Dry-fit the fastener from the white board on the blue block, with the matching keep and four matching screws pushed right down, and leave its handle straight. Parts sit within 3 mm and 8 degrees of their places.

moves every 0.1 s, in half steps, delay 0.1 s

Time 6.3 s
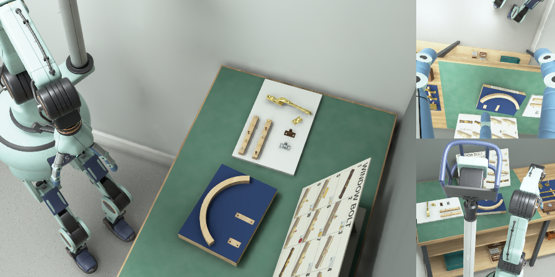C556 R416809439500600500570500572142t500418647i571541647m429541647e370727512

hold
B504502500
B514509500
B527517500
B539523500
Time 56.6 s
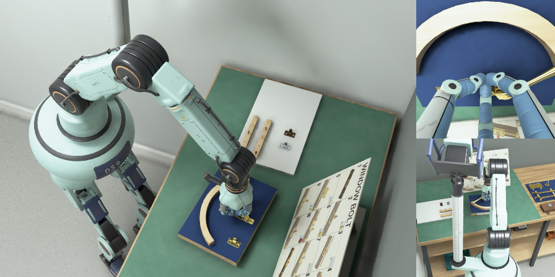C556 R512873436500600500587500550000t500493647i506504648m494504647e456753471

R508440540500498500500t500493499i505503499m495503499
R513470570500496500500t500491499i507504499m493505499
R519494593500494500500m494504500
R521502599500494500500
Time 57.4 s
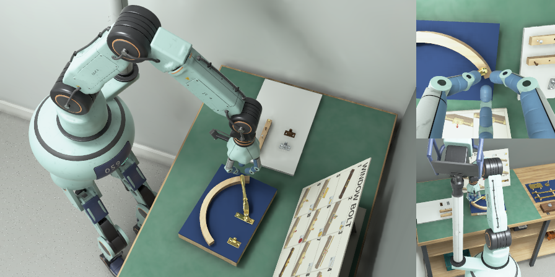C556 R519862470500600499583501555015t500484646i514508647m487508647e453744488

R520510598502494499500
R520514598502494499500
R519516596
R519516596501496502500
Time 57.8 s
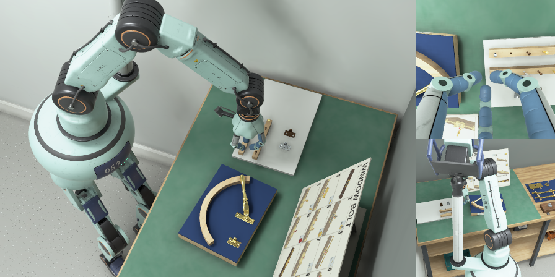C556 R523865492500600500581500559015t500485646i514508647m487508647e457746496

R519516593500494500500
R520518590502494499500
R513520570502496499500
R507528539
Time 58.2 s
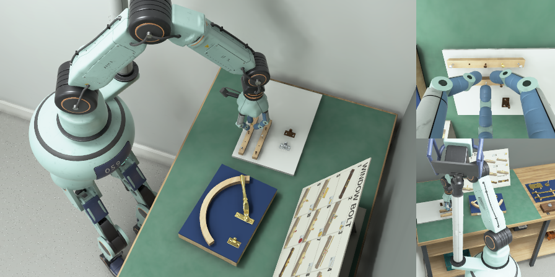C556 R527868510500600499579500561015t500485646i514508647m487508647e461748503

R503526515
hold
R500502500
hold
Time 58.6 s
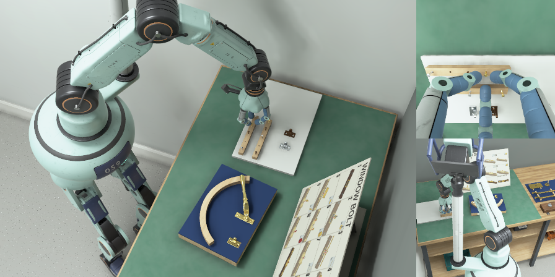C556 R528873515500600500578500562015t500485646i514508647m487508647e464750505

hold
R503508501
R503516501
R501518502
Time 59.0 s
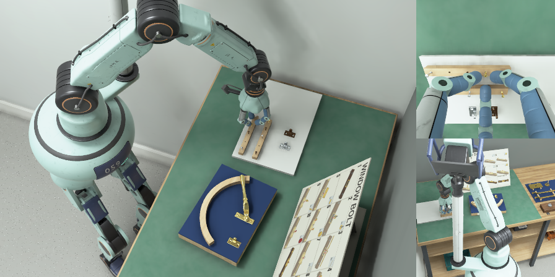C556 R528874515500600500578500562015t500485646i514508647m487508647e465751505

R500518500
R500514500
R500510500
R500506500
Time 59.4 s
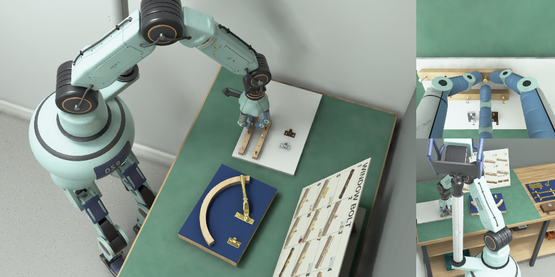C556 R528877515500600500578500562015t500485646i514508647m487508647e467753506

hold
hold
Rt500504500i496497500m504498500
hold
Rt500504500i496497500m505498500
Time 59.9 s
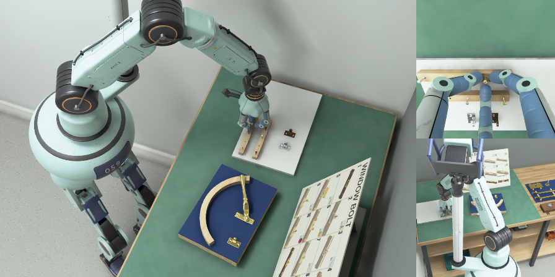C556 R528878515500600500578500562011t500487646i512507647m488507647e467753506

Rt500502499i497498498m503498498
Rt500503499i496498498m504497498
Rt500501500i498499499m502499499
Rt500502500i497498499m503498499
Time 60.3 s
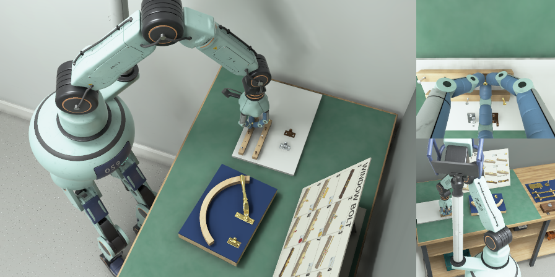C556 R528878515500600500578500562002t500490646i508504645m493504645e467753506

hold
Rt500502499i497499499
Rm503499499
hold
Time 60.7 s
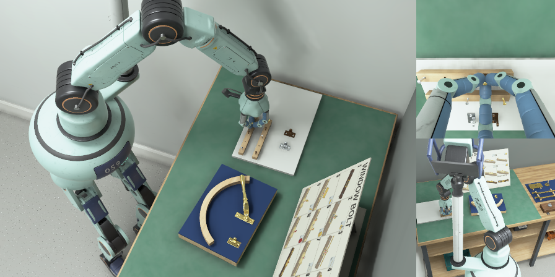C556 R528878515500600500578500562001t500491646i507504645m493504645e467753506

hold
R500482500
R499464496i497498499
R494456473500502500500
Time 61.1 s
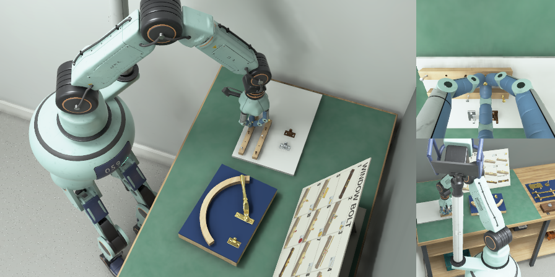C556 R528874515500600500578500562000t500491646i507504646m494504646e465751505

R488458446501506502500
R483468420501512502500
R481480404500514500500
R481486400500514500500m502498499
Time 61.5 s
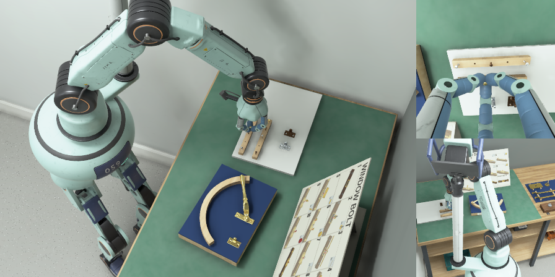C556 R525867502500600501582500557000t500491646i507504646m494504646e460747500

R480484398498514501500
R479486396498514501500
R480488398498514501500
R480490398498514501500
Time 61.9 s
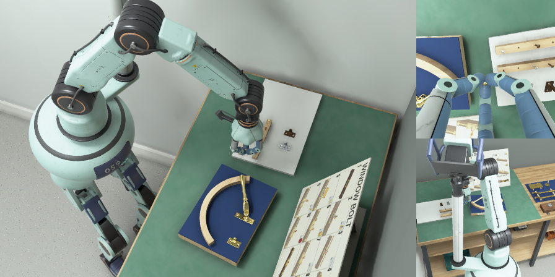C556 R521864479500600501588500548000t500491646i507504646m493503646e455745491

R480490398498514501500
R479492396500514500500
R480496398500514500500
R481498397497516499500
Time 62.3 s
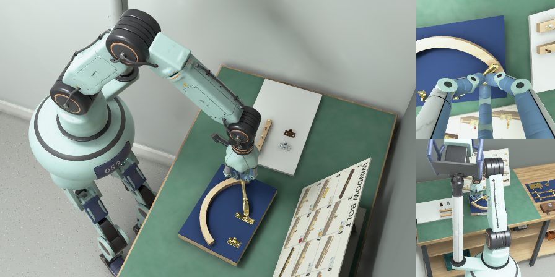C556 R516862453500600501593500537000t500491646i507504646m493503646e452746480

R480498398497516499500
R480498398498514501500
R479498396498514501500
R481498400500514500500
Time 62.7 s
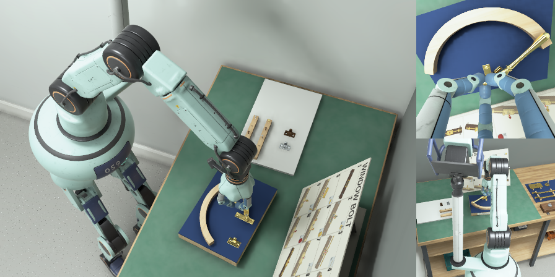C556 R511862431500600501597500526000t500491646i507504646m493503646e452750471

R482502409500512500500
R488520436497508499500
R494536466497506499500
R497542485
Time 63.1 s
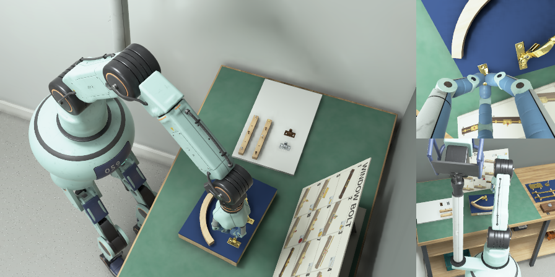C556 R508865416500600501598500520000t500491646i507504646m493503646e452754464

R499538496
R500524500
hold
hold
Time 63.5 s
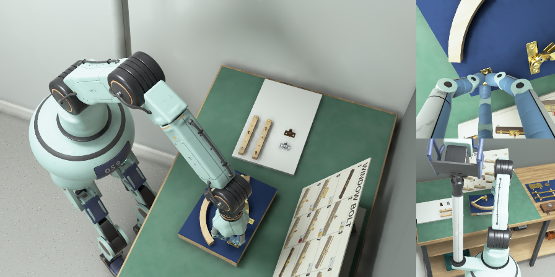C556 R508871415500600500598500519000t500491646i507504646m493503646e454757461

R499504503
R501510502
R500512500
R500512500
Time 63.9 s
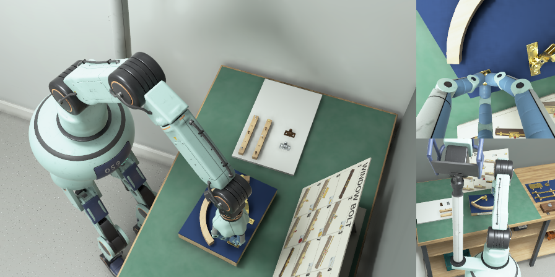C556 R508872415500600500598500519000t500491646i507504646m493503646e454758461

R500512500
R500510500t500501500i498498499m502499499
R500506500t500501500i499499500m501500500
Rt500499500i501501500m499501500
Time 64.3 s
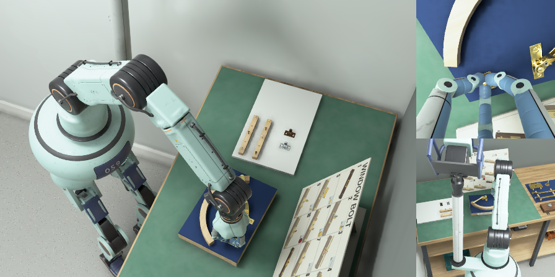C556 R508875415500600500598500519001t500490646i507503646m493503646e455759461

Rt500497500i503502500m497502500
Rt500495500i504503500m496502500
Rt500497500i504503500m496502500
Rt500498500i503502500m496502500
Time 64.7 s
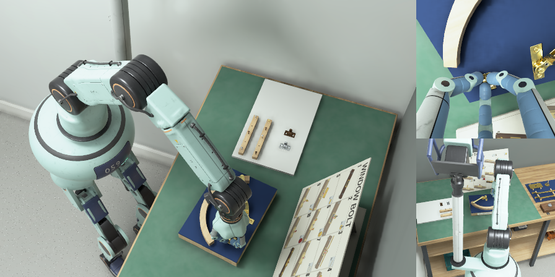C556 R508875415500600500598500519009t500486646i511506646m490505646e455759461

Rt500499500i502502500
Ri502501501m498502501
hold
Rt500499500
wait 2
R499498498t500504500i495497500m504497500
R497498495
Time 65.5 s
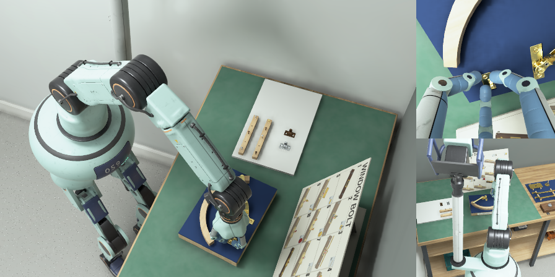C556 R508875415500600500598500519014t500485646i513507647m487508647e455759461

R496500493t500504501i495497500m505497500
R494502492t500504500i495497499m505497499
R496504493t500505500i495497500m505498500
R497504495t500505500i496498500m505498500
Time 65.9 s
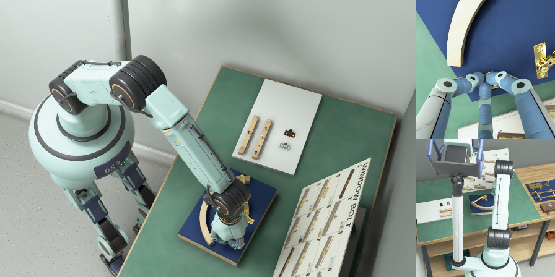C556 R507875414500600500598500519001t500490647i507504647m492504647e455759460

R498504497i498499500m502499500
R499506498t500505497i493496496m506496496
Rt500506497i492496496m507496496
hold
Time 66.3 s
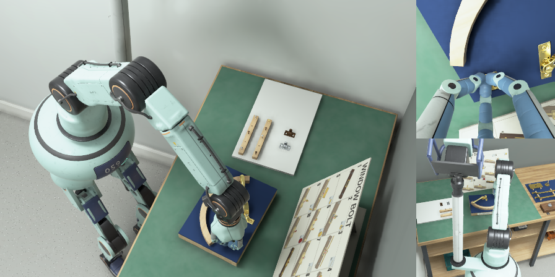C556 R507875413500600500598500519000t500492647i506504648m493504647e455760459

Rt500505498
hold
R500500500
R500480500
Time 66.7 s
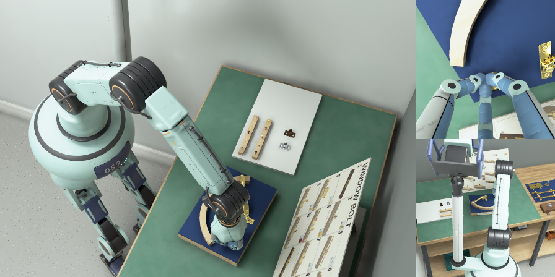C556 R507875413500600500598500519000t500493647i506504648m493504647e455760459

R501456504i493496496
R505436518500498500500t500502498i497498497m503498497
R512434535500494500500t500496499i503501498m498501499
R522456565500492500500t500493499i507504499m494504499
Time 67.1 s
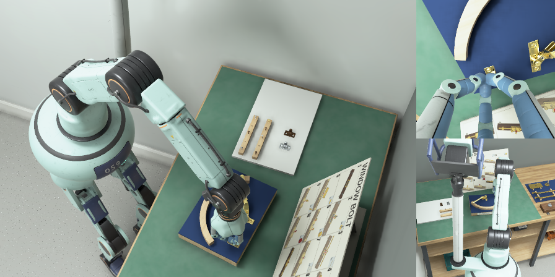C556 R507865416500600500598500520000t500492647i506504647m493504647e451753465

R530488591501488502500t500493500m494504500
R535502602501486502500
R535502602500486500500
R533500600500488500500
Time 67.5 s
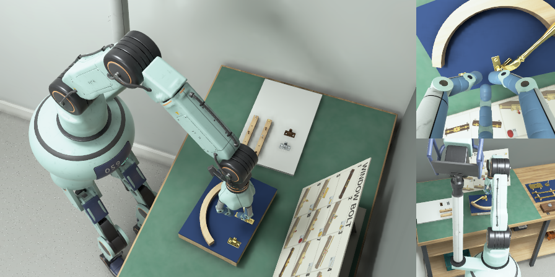C556 R513862433500600500596500528013t500485647i512507646m488507646e453750472

R531502600502488499500
R533504603502486499500
R533504600502486499500
R532506599501486502500
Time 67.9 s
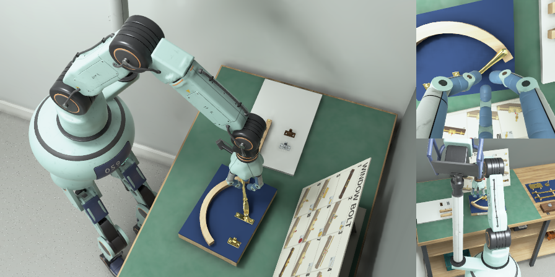C556 R521862458500600499592500538014t500484647i513507647m487508647e456747483

R533506600501486502500
R535508599502488499500
R535510602502488499500
R532512599502486499500
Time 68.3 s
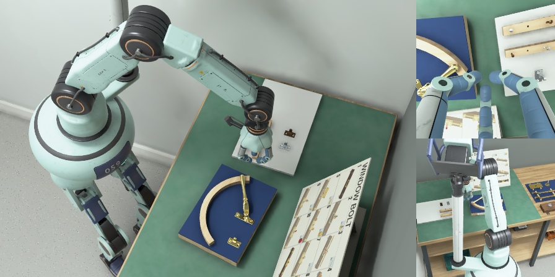C556 R528864477500600499589500546014t500484647i513507647m487508647e459748490

R533514600502486499500
R533514600502486499500
R532514599500486500500
R531514597500488500500
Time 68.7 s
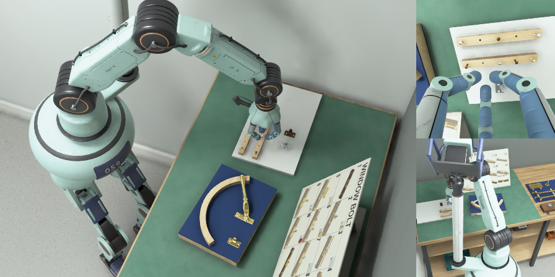C556 R535867499500600500583500555014t500484647i513507647m487508647e465752499

R529516586502490499500
R519522557502492499500
R509526528
R503518508
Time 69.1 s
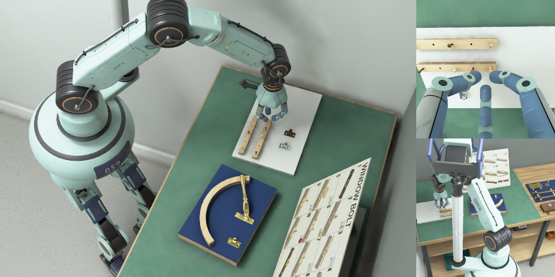C556 R541871518500600499578500562014t500484647i513507647m487508647e472758508

hold
hold
hold
R500508500
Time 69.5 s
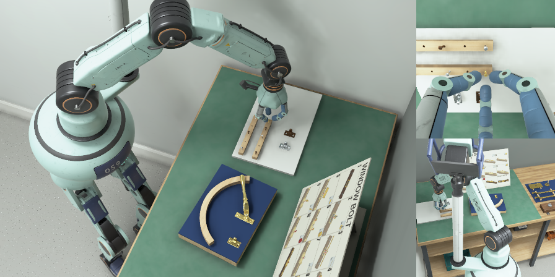C556 R541873519500600500578500562014t500484647i513507647m487508647e472758508

R500516500
R500520500
R500518500
R500516500
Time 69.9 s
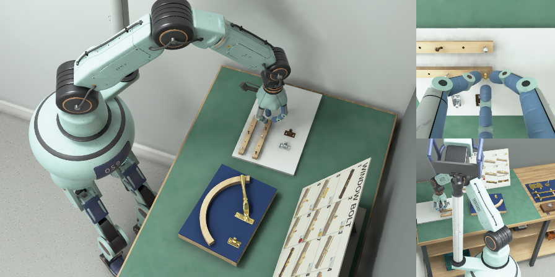C556 R541876519500600500578500562014t500484647i513507647m487508647e473760508

R500512500
hold
hold
Rt500505500i496498500m504497500
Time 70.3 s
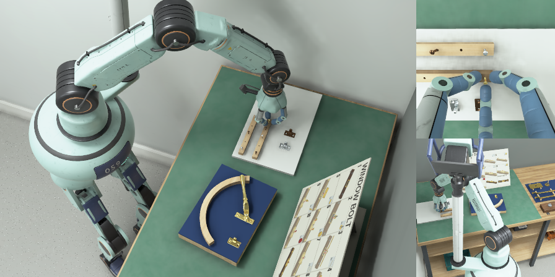C556 R541878519500600500578500562014t500484647i513507647m487508647e474760508

hold
Rt500505500i496498500m504497500
Rt500503499i495497498m505497498
Rt500504498i495497497m505498497
